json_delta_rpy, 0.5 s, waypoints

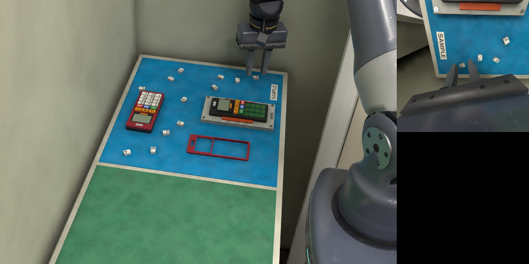R 300 -445 35, 0 0 -100, 95 30 0, 26. Base. Camera 318 643 772, 8 -74 -66, -99 -15 5

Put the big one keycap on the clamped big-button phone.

{"arm": {"position": {"x": -1.3, "y": -11.1, "z": -7.4}, "rotation": {"roll": 0.1, "pitch": 0.1, "yaw": 1.6}}, "base": {"forward": 0.0, "left": 0.1, "turn_left": 0.0}}
